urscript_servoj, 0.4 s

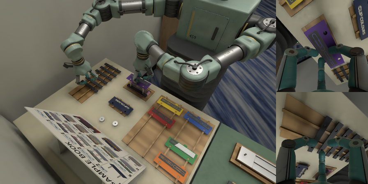R joints 86 52 -101 73 -116 98 -12, 527 -420 47, -12 0 -99, -99 -4 12, 31, tips 0 -23 133, 20 12 133, -20 12 133. L joints 80 -14 -91 94 -142 115 72, 343 -178 80, 6 1 -100, 100 5 6, 24, tips 0 25 134, 13 -10 131, -14 -11 132. Torso joints 355. Base. Camera 820 204 708, -49 -41 -77, -65 76 1
servoj([1.5089, 0.9069, -1.7705, 1.2776, -2.0203, 1.7133, -0.2047]) # right
rq_move(200) # right
set_thumb([0.000, -0.023, 0.133]) # right
set_index([0.020, 0.012, 0.133]) # right
set_middle([-0.020, 0.012, 0.133]) # right
servoj([1.3900, -0.2505, -1.5869, 1.6375, -2.4733, 2.0059, 1.2646]) # left
rq_move(212) # left
set_thumb([0.000, 0.025, 0.134]) # left
set_index([0.013, -0.010, 0.131]) # left
set_middle([-0.014, -0.011, 0.132]) # left
set_torso([0.355])
set_base([0.000, 0.000, 0.0000])

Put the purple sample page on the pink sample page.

servoj([1.4986, 0.9049, -1.7677, 1.2739, -2.0233, 1.6993, -0.1986]) # right
rq_move(201) # right
set_middle([-0.020, 0.012, 0.132]) # right
servoj([1.3838, -0.2551, -1.5896, 1.6330, -2.4757, 2.0014, 1.2662]) # left
rq_move(238) # left
set_thumb([0.000, 0.019, 0.131]) # left
set_index([0.012, -0.006, 0.130]) # left
set_middle([-0.014, -0.007, 0.131]) # left
